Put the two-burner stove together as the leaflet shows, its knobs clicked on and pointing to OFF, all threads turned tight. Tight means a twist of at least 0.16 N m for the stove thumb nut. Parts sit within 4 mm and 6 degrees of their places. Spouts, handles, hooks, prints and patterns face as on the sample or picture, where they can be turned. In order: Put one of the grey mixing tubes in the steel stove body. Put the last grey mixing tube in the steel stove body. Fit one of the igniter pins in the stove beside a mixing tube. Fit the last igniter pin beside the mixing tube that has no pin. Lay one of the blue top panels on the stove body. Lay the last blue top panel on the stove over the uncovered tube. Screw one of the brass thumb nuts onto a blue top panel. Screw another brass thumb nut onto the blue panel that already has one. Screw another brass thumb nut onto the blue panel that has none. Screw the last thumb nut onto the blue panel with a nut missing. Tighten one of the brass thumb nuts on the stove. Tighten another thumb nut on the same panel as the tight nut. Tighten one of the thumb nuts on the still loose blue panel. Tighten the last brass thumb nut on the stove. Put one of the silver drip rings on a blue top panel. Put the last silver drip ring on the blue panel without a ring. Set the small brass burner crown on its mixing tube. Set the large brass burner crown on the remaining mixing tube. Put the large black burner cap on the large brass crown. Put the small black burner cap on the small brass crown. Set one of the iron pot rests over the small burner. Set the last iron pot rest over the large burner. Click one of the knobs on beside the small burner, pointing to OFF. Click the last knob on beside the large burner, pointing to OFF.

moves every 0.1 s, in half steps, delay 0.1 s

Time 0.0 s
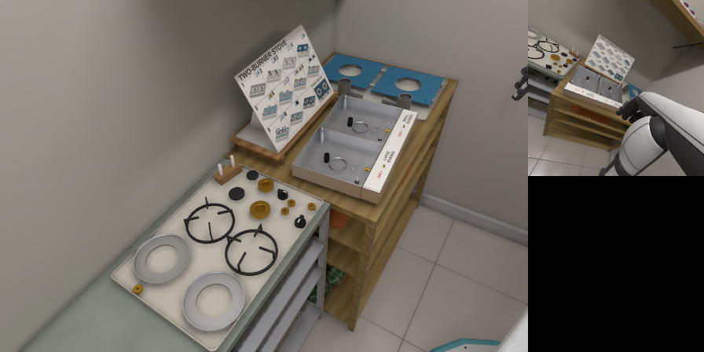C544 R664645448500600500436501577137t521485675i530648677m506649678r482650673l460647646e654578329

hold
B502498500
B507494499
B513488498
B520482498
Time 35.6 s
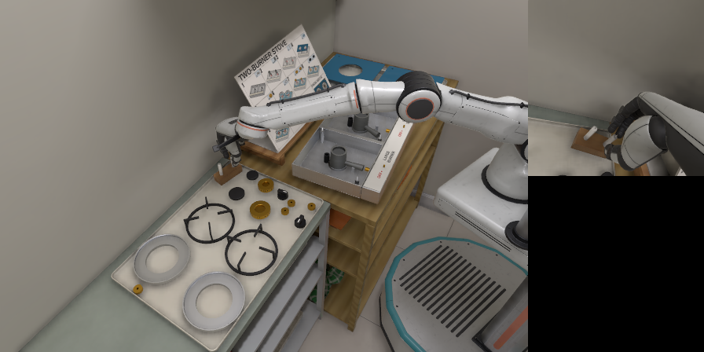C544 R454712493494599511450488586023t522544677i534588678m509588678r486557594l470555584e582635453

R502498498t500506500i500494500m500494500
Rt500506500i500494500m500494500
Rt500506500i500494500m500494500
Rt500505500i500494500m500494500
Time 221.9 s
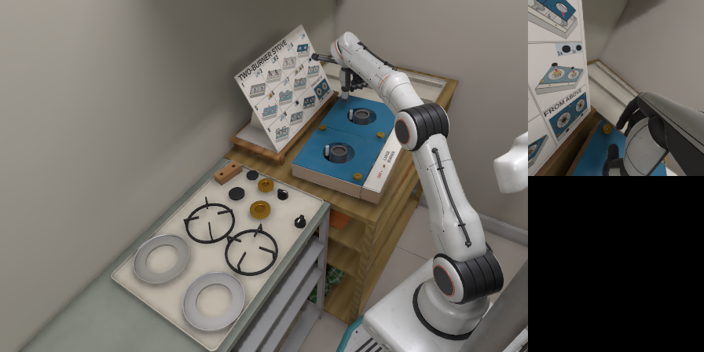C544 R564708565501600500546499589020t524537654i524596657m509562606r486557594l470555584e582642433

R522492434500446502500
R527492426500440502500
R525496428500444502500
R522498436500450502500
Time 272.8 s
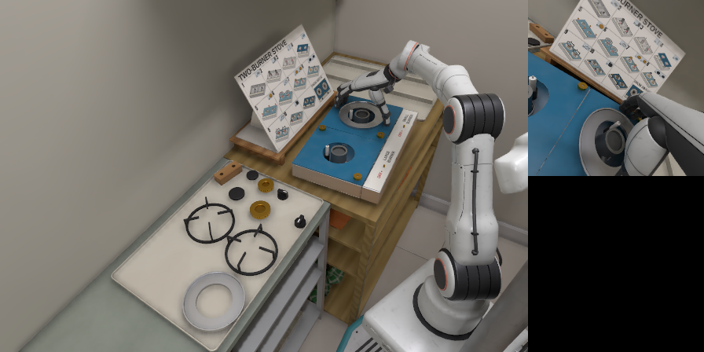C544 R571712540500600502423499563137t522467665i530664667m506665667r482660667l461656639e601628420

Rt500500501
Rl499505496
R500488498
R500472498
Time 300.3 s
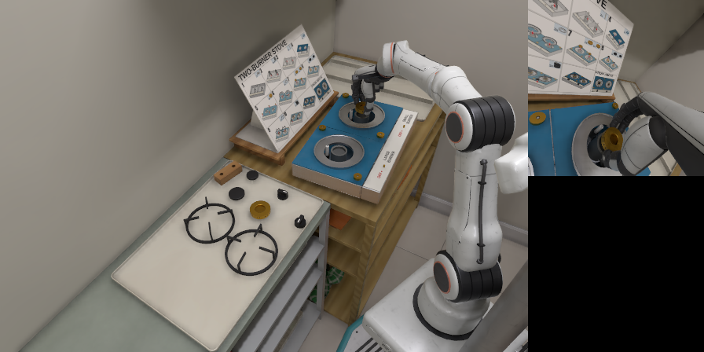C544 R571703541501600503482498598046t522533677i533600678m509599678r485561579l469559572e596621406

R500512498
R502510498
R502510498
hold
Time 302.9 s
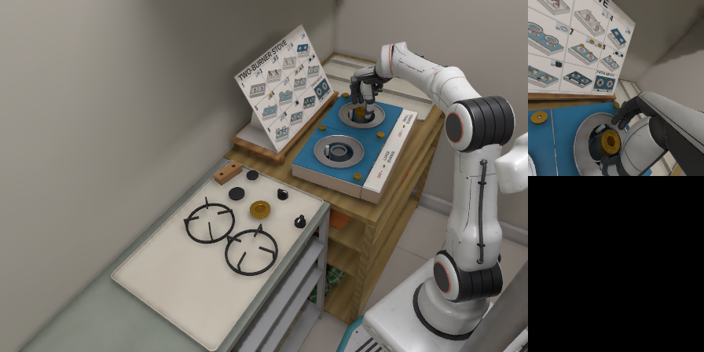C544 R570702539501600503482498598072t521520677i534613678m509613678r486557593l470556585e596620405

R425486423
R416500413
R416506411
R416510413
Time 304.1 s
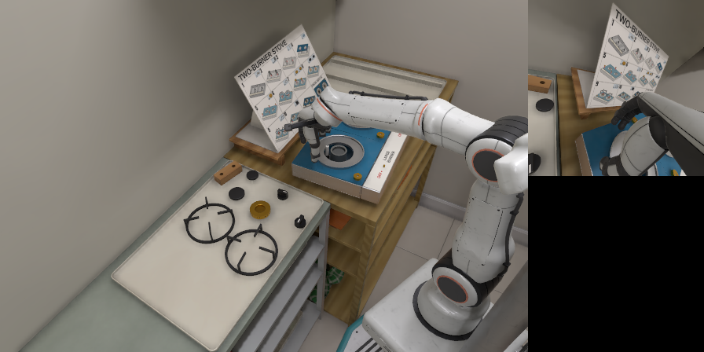C544 R520703489501600504482496598072t521520677i534613678m509613678r486557593l470556585e595614377

R416514415
R416514415
R416514415496498502500
R420518417
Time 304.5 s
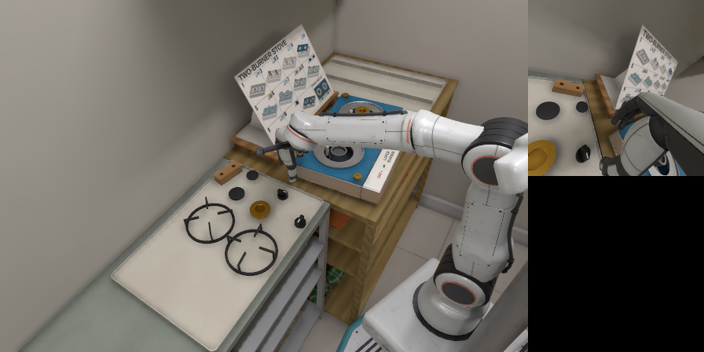C544 R499706468501600504482496598072t521520677i534613678m509613678r486557593l470556585e591614377

R425522421498500502500
R433530432
R448532447
R470532468
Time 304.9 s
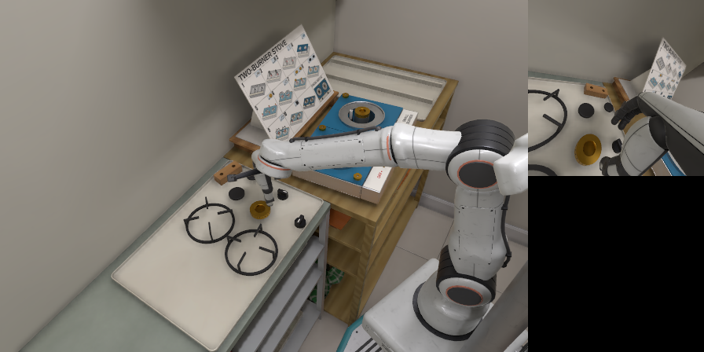C544 R482711451500600504482496598072t521520677i534613678m509613678r486557593l470556585e583615378

R487526485
R498516496
hold
hold
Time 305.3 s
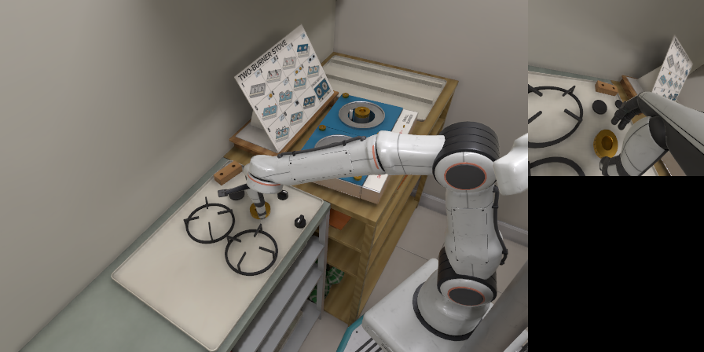C544 R477717446500600504482497598072t521520677i534613678m509613678r486557593l470556585e579616378

hold
R502498500
hold
R504498502
hold
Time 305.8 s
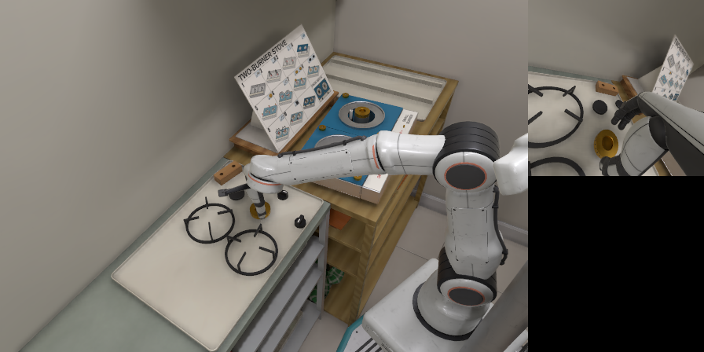C544 R477717446500600503482497598072t521520677i534613678m509613678r486557593l470556585e579616378

hold
hold
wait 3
R502510500
R502522500
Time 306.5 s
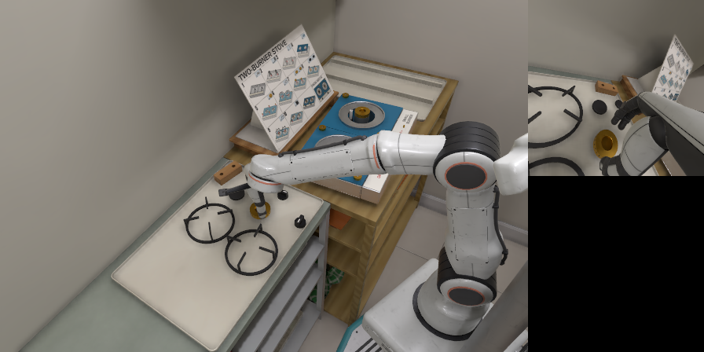C544 R477717446500600503482497598072t521520677i534613678m509613678r486557593l470556585e579616378

R502526500
R502522500
R502520500
R502518500
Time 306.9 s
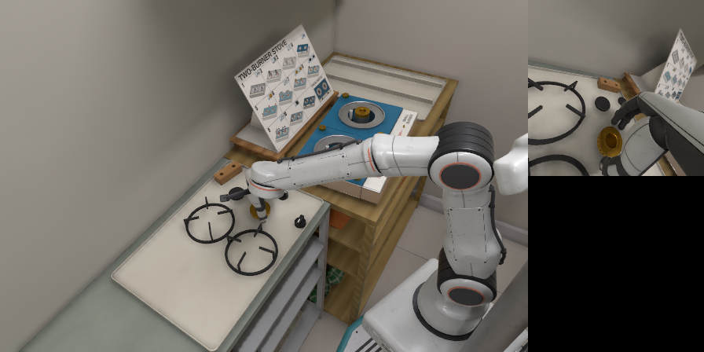C544 R477722446500600503482497598072t521520677i534613678m509613678r486557593l470556585e577617379

R502510500
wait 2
Rt500503500i500497500m500497500
Rt500505500i500495500m500494500
R502500500t500505500i500495500
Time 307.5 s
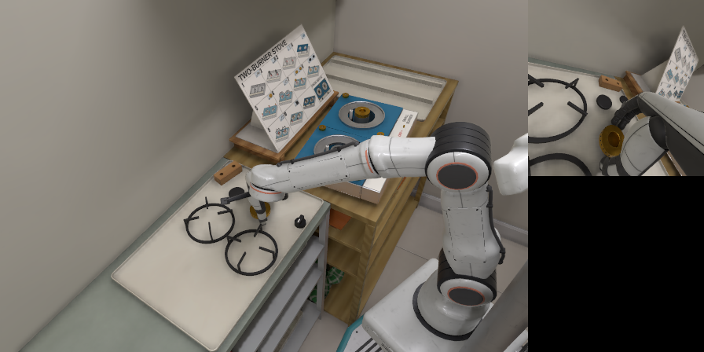C544 R477725446500600503482497598071t521520677i534612678m509612678r486557593l470556585e576617379

Rt500505500i500495500m500494500
Rt500504500i500495500m500494500
Rt500499500i500495500m500500499
Rt500506499i500498500m500498499l500500499
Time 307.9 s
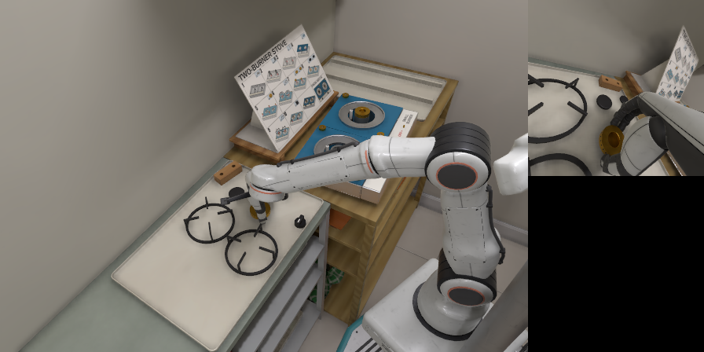C544 R477725446500600503482497598061t521524677i534606678m509605679r486557593l470556585e576617379

Rt501512498i499497499m500496498r500501496l500500496
Rt501518497i499495499m500492498r500500496l501500496
Rt501516498i499494499r500500496l501501496
Ri499492499m500491499r500500496l501501496
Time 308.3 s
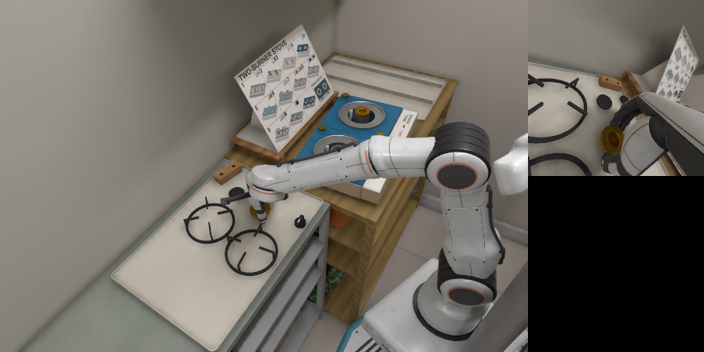C544 R477725446500600503482497598059t521526677i533606678m509606678r486557590l470556581e576617379

Rr500501496
Rm500491498r500501496l501501497
Rr500501496l500501497
hold
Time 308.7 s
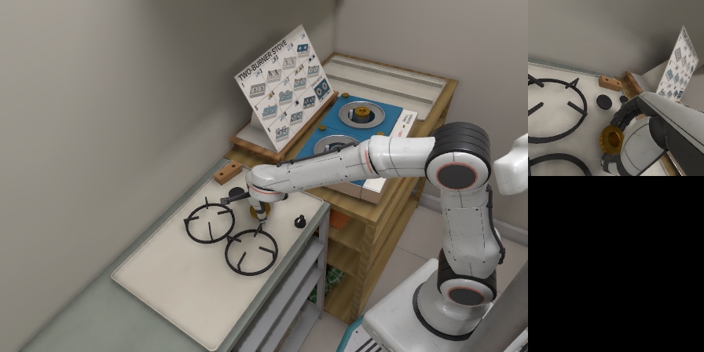C544 R477725446500600503482497598058t521526677i533605678m509605678r486558585l470557577e576617379

R504496500t501516497m500492498r500501496l500501497
R504484500
R506468502
R523454516r499502499l500501499
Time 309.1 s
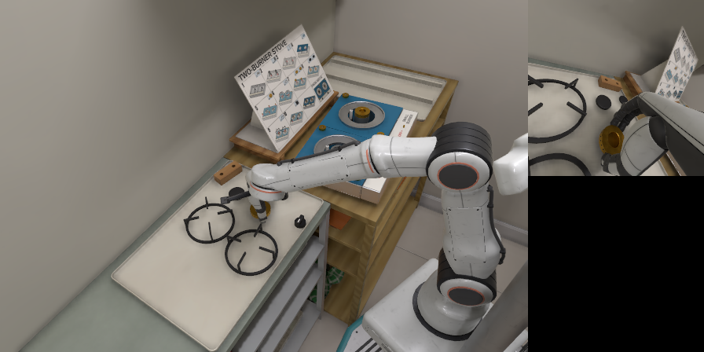C544 R477723446500600503482497598058t522526677i533605678m509605678r486558581l469559573e577617379

R546450533
R571452549
R586458558r500502499
R595462564
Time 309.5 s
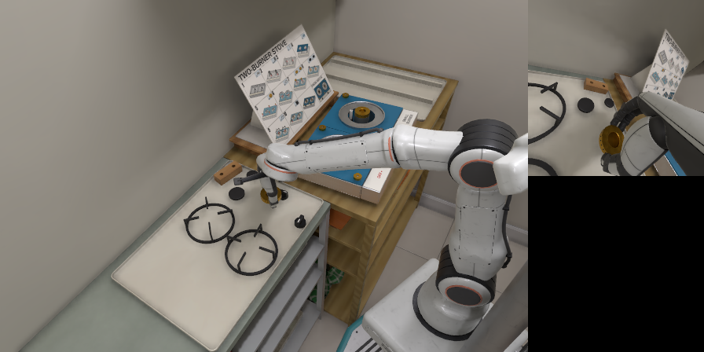C544 R489714454500600503482497598058t522526677i533605678m509605678r486560580l469560573e586615377

R595464564
R595466566
R595466566
R597468566
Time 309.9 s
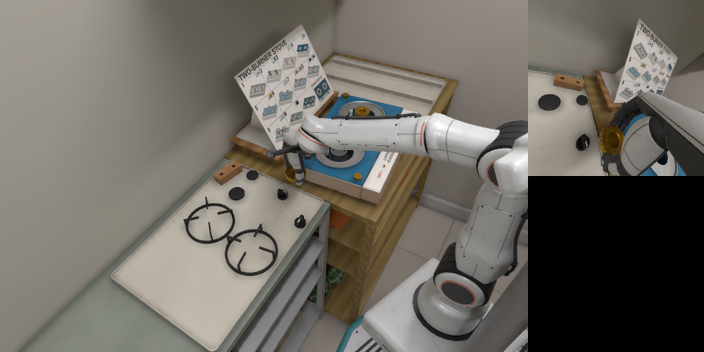C544 R509706469499600502482498598058t522526677i533605678m509605678r486561579l469560572e597613373

R595468564
R595470564
R590472562
R580478557
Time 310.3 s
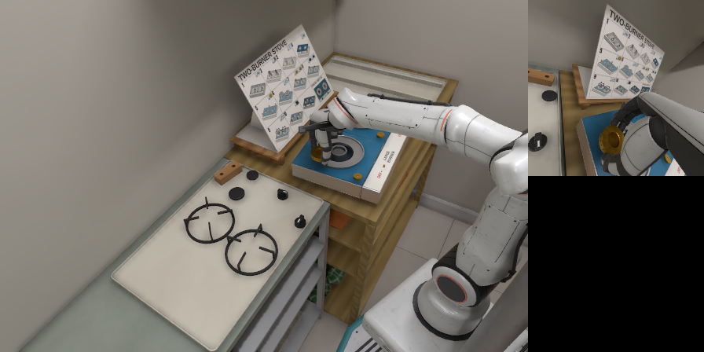C544 R530700483499600502482498598058t522526677i533605678m509605678r486561579l469560572e602613369

R569484547
R548498533
R529504520
R513504507
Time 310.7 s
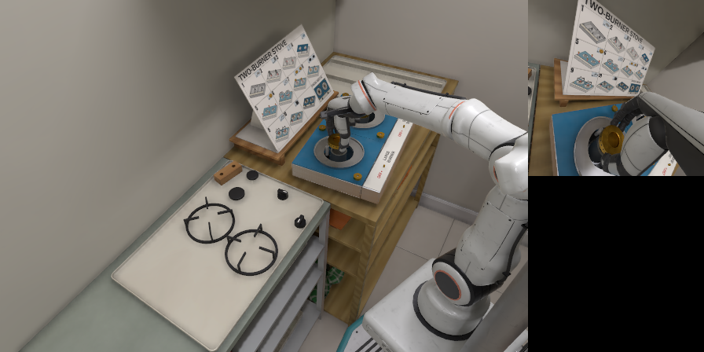C544 R543698492499600502482498598058t522526677i533605678m509605678r486561579l469560572e601613369

hold
R500498498
hold
hold
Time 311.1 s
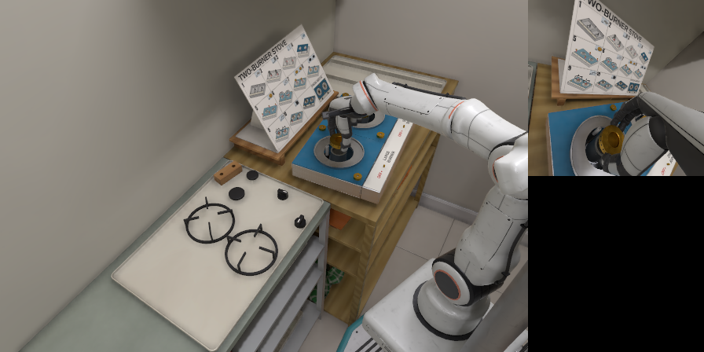C544 R544699493500600503482497598058t522526677i533605678m509605678r486561579l469560572e601613369

hold
hold
R500498498
Rt500516498i500493499
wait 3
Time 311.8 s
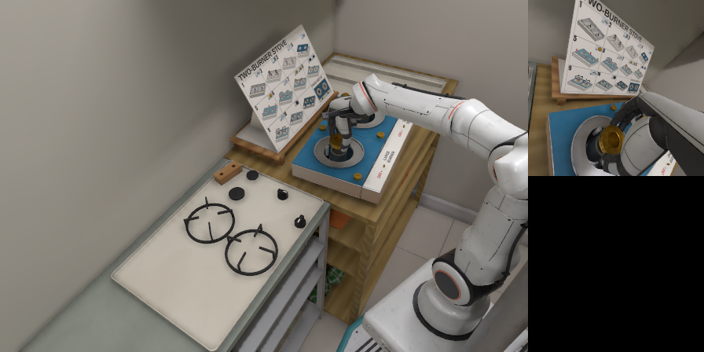C544 R544699493500600503482497598058t521526677i534605678m509605678r486561579l469560572e601613369

hold
hold
R500508500
R500518500500498498500
R500524500500498496500
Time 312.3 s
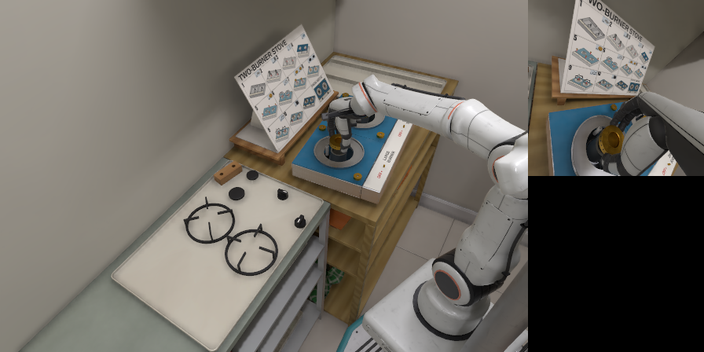C544 R544700493500600503482497598058t521526677i534605678m509605678r486561579l469560572e601613370

R500522502502500496500
R500518500
R500512500
R502510500
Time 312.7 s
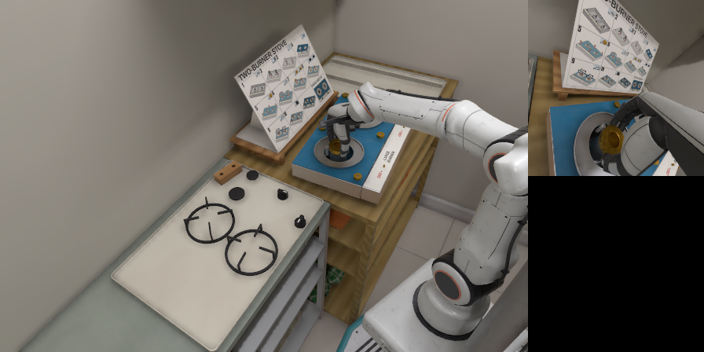C544 R544705493503600503481497598058t521526677i534605678m509605678r486561579l469560572e600613371

R502510500
R502506498
hold
hold
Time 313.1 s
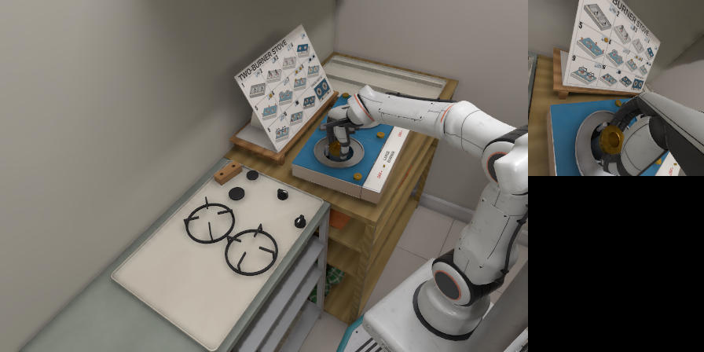C544 R544707493503600504481497598058t521526677i534605678m509605678r486561579l469560572e600613372

hold
R500500500t501508499i499497500m500496499
Rt501500500i500499500m500499500
Rt500499500i500501500m500501500
Rt500499500i500502500m500502500
Rt500499500i500503500m500502500
Rt500498500i500503500m500503500
Rt500494500i500505500m500506500r500497504l501497503
Rt500496500r500496505l500498504
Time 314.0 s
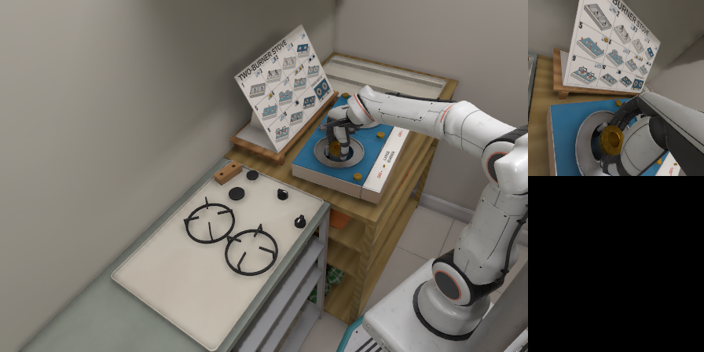C544 R544707493503600504481497598064t521523677i534608678m509607678r486561579l469560572e600613372

Rt500499500r500498508l501497508
Rr500499505l500500505
Rl501500503
Rr500500503l501500502
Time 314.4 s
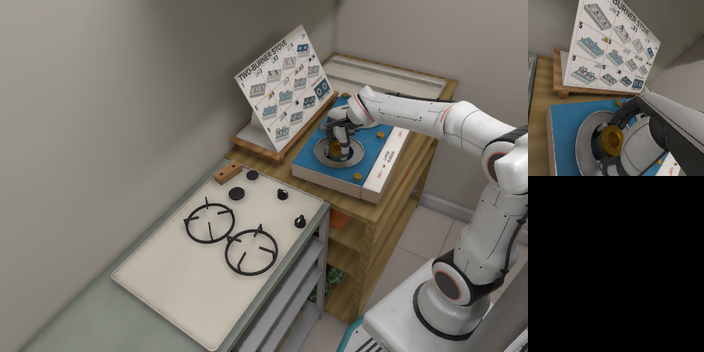C544 R544708493503600504481497598072t521520677i534612678m509613678r486558588l469556580e600613372

R502492498r500500503l501500502
R502482498r500500503l500500502
R502474500r500500503l500500502
R500476500r500500503
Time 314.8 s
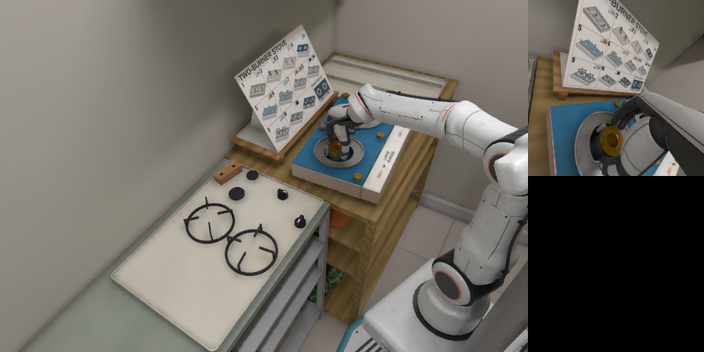C544 R544705493502600504481497598072t521520677i534612678m509613678r486557591l469556582e600613372

R500482500l501499502
hold
hold
hold
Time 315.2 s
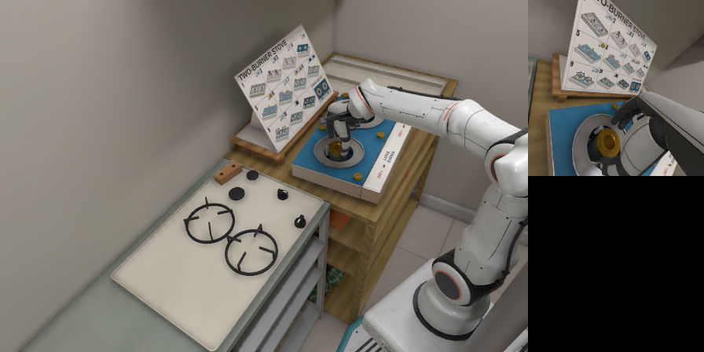C544 R544702493502600504481497598072t521520677i534612678m509613678r486557594l470555584e601613371

hold
R488492495t500503500i499497500m500497500
R471488490t500502500i499499500m500498500
R447492482498500500500t500507499i499496499m500496499r500500498l500500498
R424502475t500504500i500497500m500496500r499500500l500500501
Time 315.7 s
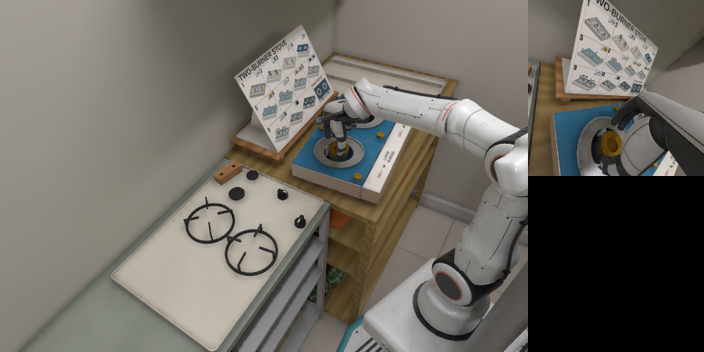C544 R539701492503600503481497598068t521522677i533611678m509611678r486557594l470555585e600613371

R406510468t500505500i500497500m500497500r500500499l500500499
R393516465t499500500r500500501l500500501
R385518464498500502500t500499500
R387520463
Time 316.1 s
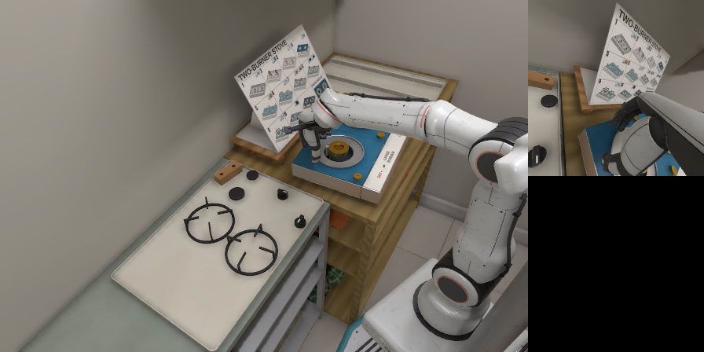C544 R517703485503600503482498598060t521527677i533607678m509608678r486557593l470555584e596613376

R387522462498498504500
R389520463
R389520463
R389522463498500502500
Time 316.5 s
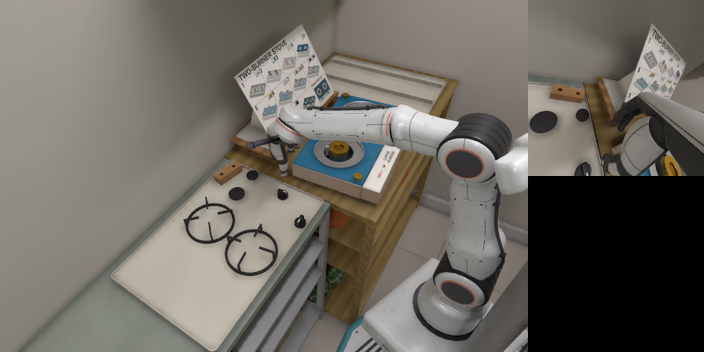C544 R495708478502600502481498598061t521526677i533607678m509608678r486557594l469555585e584616383

R389522463
R393524465498500504500
R408524470
R424524475
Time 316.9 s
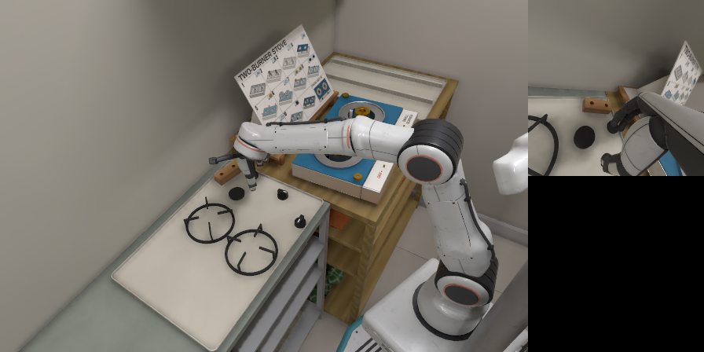C544 R468714469501600501482499598061t521526677i533607678m509608678r486557594l469555585e568621388

R449522483
R473518490
R492508497
R500500500
